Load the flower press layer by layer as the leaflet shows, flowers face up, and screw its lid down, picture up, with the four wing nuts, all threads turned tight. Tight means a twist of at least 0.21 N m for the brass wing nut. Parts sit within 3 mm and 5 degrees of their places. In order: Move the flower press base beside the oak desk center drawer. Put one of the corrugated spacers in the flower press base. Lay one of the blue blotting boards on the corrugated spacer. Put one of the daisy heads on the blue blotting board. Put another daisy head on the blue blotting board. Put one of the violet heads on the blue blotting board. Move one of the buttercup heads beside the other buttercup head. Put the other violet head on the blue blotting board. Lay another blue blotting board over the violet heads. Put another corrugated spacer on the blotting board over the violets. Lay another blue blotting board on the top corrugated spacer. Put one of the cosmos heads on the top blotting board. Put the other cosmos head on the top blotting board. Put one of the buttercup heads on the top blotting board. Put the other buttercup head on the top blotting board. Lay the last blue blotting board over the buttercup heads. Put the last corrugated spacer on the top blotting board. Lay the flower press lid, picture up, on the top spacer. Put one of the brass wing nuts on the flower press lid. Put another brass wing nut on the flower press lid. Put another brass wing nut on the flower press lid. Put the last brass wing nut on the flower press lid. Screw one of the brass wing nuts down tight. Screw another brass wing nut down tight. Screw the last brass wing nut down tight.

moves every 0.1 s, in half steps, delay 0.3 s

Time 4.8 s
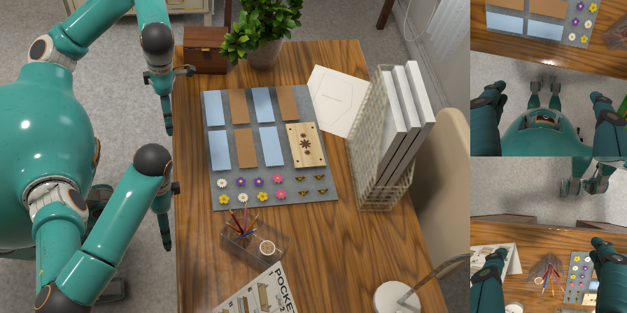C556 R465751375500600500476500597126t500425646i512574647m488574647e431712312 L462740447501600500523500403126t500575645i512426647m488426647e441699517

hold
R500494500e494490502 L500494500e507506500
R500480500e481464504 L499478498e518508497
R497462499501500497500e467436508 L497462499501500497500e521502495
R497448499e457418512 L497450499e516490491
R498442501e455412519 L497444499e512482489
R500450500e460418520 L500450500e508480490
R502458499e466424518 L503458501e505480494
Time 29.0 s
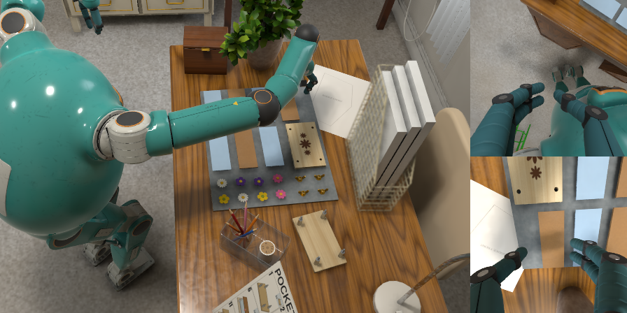C556 R556791509500600500401500487066t500458646i512541646m488541646e522732443 L408735514500600500550500414013t500516646i512486647m488486647e364694573

hold
hold
hold
R500516500
R500534500
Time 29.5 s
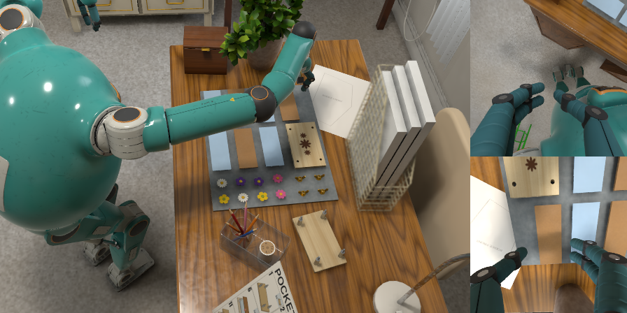C556 R554791512500600500401500487066t500458646i512541646m488541646e521732445 L407735517500600500550500413013t500516646i512486647m488486647e362694575

R498550501
R499558503
R498560501
R500550500
R500532500
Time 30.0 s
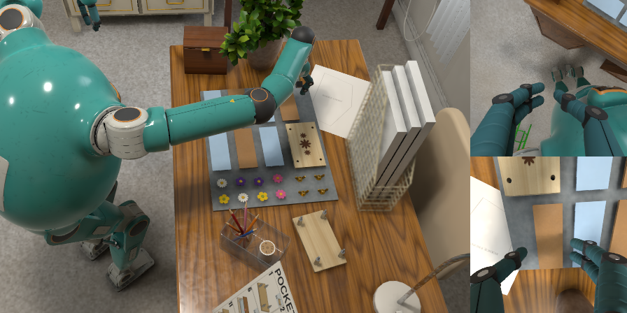C556 R554796512500600500401500487066t500458646i512541646m488541646e521736445 L406735517500600500550500413013t500516646i512486647m488486647e362694575

R500518500
R500508500
hold
hold
hold
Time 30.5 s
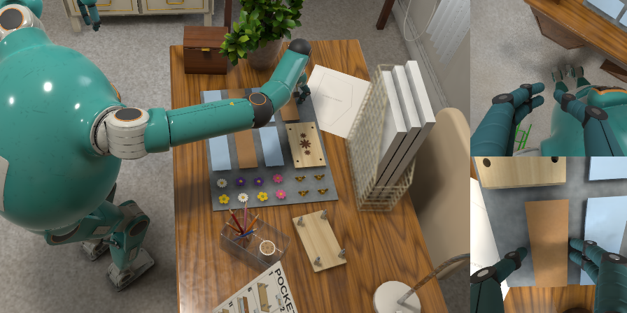C556 R554809513500600500401500487066t500458646i512541646m488541646e520741447 L406735518500600500550500413013t500516646i512486647m488486647e362694575

hold
hold
hold
R500502500
hold
hold
R500502500
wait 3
Rt500505500i500495500m500495500
hold
Rt500505500i500495500m500495500
Rt500505500i500495500m500495500
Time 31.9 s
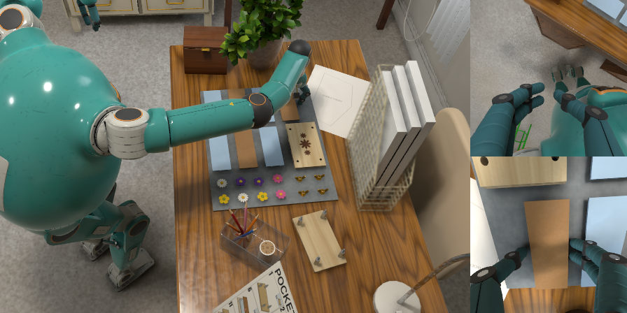C556 R554809513499600500401499487066t500458646i512541646m488541646e520741447 L406735518500600500550500413013t500516646i512486647m488486647e362694575

Rt500501500i500499500m500499500
Rt500514498i500490499m500489499
Rt500528492i500479496m500479496
Rt500534488i500473493m500473493
Rt500527492i500477495m500477495
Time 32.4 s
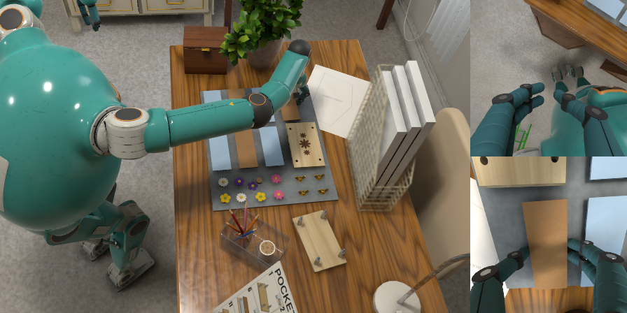C556 R554809513500600500401500487057t500462646i512536646m488537646e520741447 L406735518500600500550500413013t500516646i512486647m488486647e362694575

Rt500522494i500481496m500480496
Rt500515497i500486498m500485498
Rt500510499i500490499m500489499
Rt500511498i500488498m500488498
hold
R500496500
R500486500t500513497
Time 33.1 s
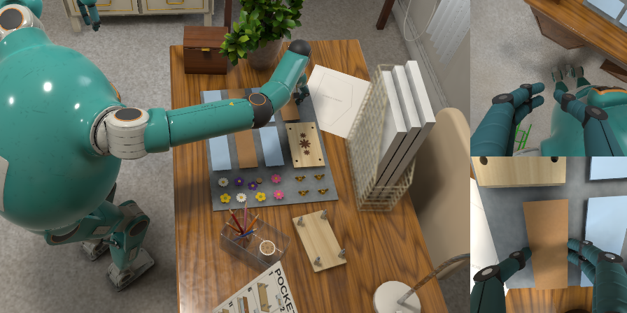C556 R554809513499600500401499487052t500466645i512535646m488535646e520741447 L406735518500600500550500413013t500516646i512486647m488486647e362694575

R502464499
R501444497
R505432475500498500500
R511432439500496500500
R517446405500496500500
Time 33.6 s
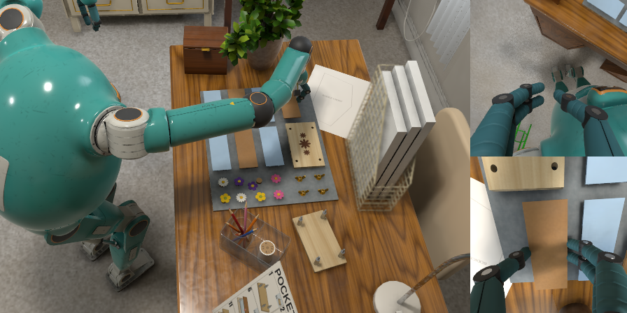C556 R554804512500600500401500487053t500465645i512535646m488535646e520740446 L406735518500600500550500413013t500516646i512486647m488486647e362694575

R521470386500494500500
R524490379500492500500
R525498378500494500500
R521500386498494501500
R518500400
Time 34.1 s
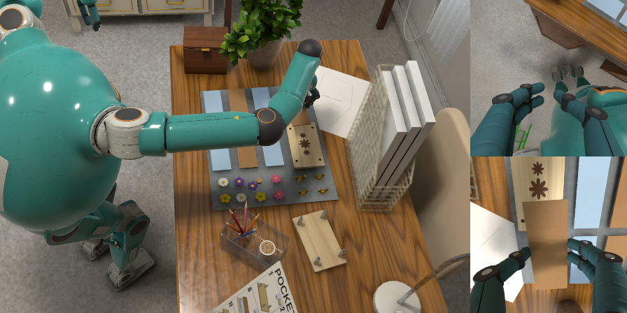C556 R558791491501600500401501483053t500465645i512535646m488535646e525731426 L406735517500600500550500413013t500516646i512486647m488486647e362694575

R514498425
R510498452501498502500
R505500472
hold
R501502497
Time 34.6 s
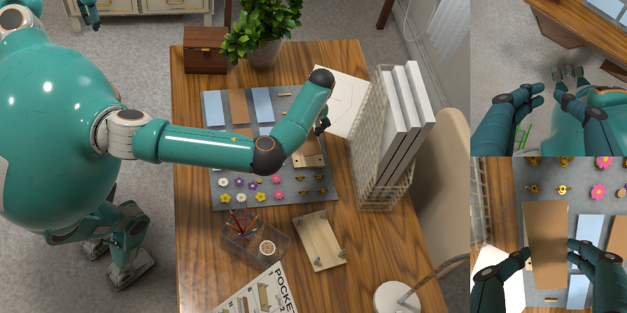C556 R563791466500600500402500480053t500465645i512535646m488535646e523727403 L406735517500600500550500413013t500516646i512486647m488486647e362694575

hold
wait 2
B499499500
B493495500
B483487501
B472479502
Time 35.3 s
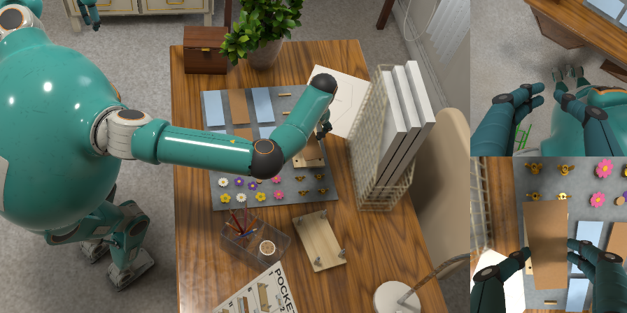C556 R563791463500600500402500479053t500465645i512535646m488535646e522726400 L406735518500600500550500413013t500516646i512486647m488486647e362694575

B465473502
B465473502
B470477502
B480485501
B491494500
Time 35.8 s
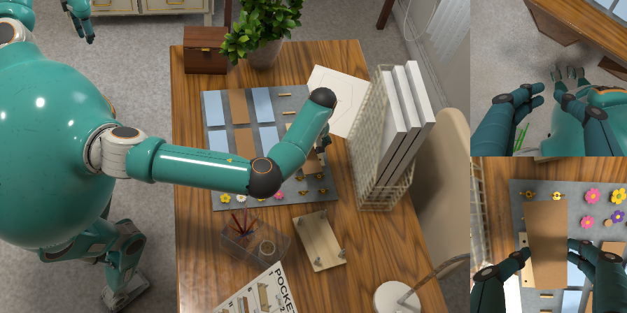C556 R561791447500600500402500478053t500465645i512535646m488535646e521726387 L404735502500600500550500414013t500516646i512486647m488486647e360694562

hold
hold
hold
hold
hold
